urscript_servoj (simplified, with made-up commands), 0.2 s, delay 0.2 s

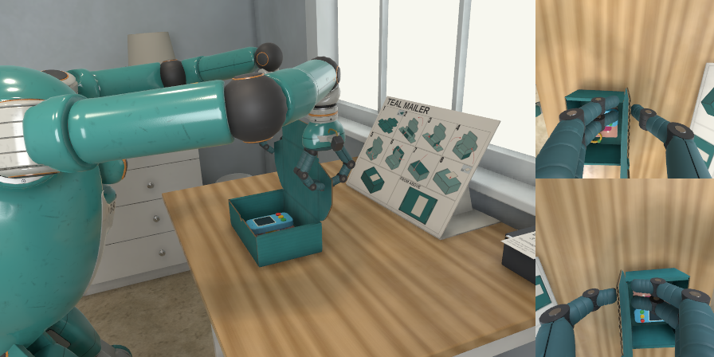R joints 105 51 -75 79 94 -89 -126, 580 -149 174, 2 0 -100, -100 6 -2, 15, tips 0 -17 129, 12 15 130, -12 15 131. L joints 99 48 -61 76 86 -99 -132, 586 153 190, 1 1 -100, 100 -2 1, 15, tips 0 16 145, 12 -15 147, -12 -16 146. Torso joints 433. Base. Camera 179 -933 524, 31 89 -34, 93 -35 -7
right: servoj([1.8299, 0.8912, -1.3039, 1.3746, 1.6396, -1.5540, -2.2028])
right: rq_move(225)
right: set_thumb([0.000, -0.017, 0.129])
right: set_index([0.012, 0.015, 0.130])
right: set_middle([-0.012, 0.015, 0.131])
left: servoj([1.7344, 0.8413, -1.0717, 1.3314, 1.5051, -1.7201, -2.3018])
left: rq_move(225)
left: set_thumb([0.000, 0.016, 0.145])
left: set_index([0.012, -0.015, 0.147])
left: set_middle([-0.012, -0.016, 0.146])
set_torso([0.433])
set_base([0.000, 0.000, 0.0000])

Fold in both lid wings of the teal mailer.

right: servoj([1.8296, 0.8914, -1.3037, 1.3741, 1.6398, -1.5541, -2.2036])
right: rq_move(252)
right: set_thumb([0.000, -0.010, 0.129])
right: set_index([0.012, 0.008, 0.130])
right: set_middle([-0.012, 0.007, 0.131])
left: rq_move(255)
left: set_thumb([0.000, 0.008, 0.146])
left: set_index([0.012, -0.006, 0.147])
left: set_middle([-0.012, -0.008, 0.146])
set_base([0.000, 0.000, -0.0001])
